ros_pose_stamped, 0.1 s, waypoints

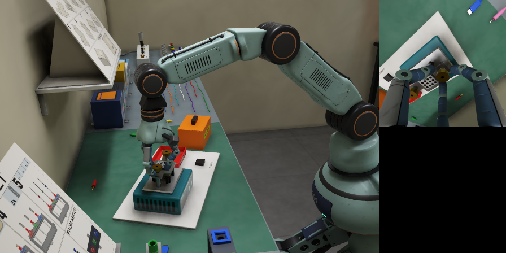R 574 104 944, 0 0 -100, 100 6 0, 35, tips 0 -26 146, 22 13 146, -22 13 146. Base. Camera 558 987 1469, -8 -90 -42, -99 11 -4
pose: {position: {x: 0.5736, y: 0.1043, z: 0.9438}, orientation: {x: 0.685, y: 0.728, z: 0.001, w: 0.001}}
gripper: {position: 0.0354}
thumb: {thumb_x: 0.0000, thumb_y: -0.0261, thumb_z: 0.1461}
index: {index_x: 0.0222, index_y: 0.0128, index_z: 0.1462}
middle: {middle_x: -0.0219, middle_y: 0.0128, middle_z: 0.1461}
base: {forward: 0.0000, left: 0.0000, turn_left: 0.000}

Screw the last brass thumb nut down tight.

pose: {position: {x: 0.5738, y: 0.1048, z: 0.9438}, orientation: {x: 0.399, y: 0.917, z: 0.001, w: 0.001}}
gripper: {position: 0.0360}
thumb: {thumb_x: 0.0000, thumb_y: -0.0266, thumb_z: 0.1461}
index: {index_x: 0.0225, index_y: 0.0131, index_z: 0.1463}
middle: {middle_x: -0.0212, middle_y: 0.0125, middle_z: 0.1460}
base: {forward: 0.0001, left: 0.0000, turn_left: 0.000}
